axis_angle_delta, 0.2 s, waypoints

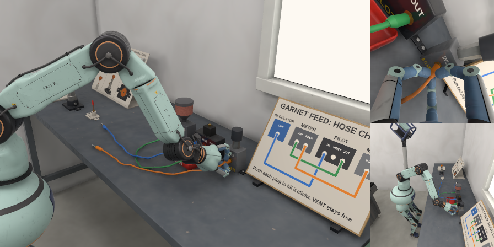R 632 -234 888, 85 7 -53, 34 -84 42, 8, tips 0 -12 132, 13 7 128, -9 4 132. Base. Camera -89 -1036 1533, 51 75 -42, 83 -56 0

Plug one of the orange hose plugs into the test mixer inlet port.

position: 0.6 0.1 0.1; rotation: -0.36 -0.91 0.18 0.2; gripper: 1.6; thumb: 0.0 2.4 -2.1; index: -2.6 -1.5 -2.4; middle: 2.8 -1.5 -3.3
base: 0.0 0.0 0.0
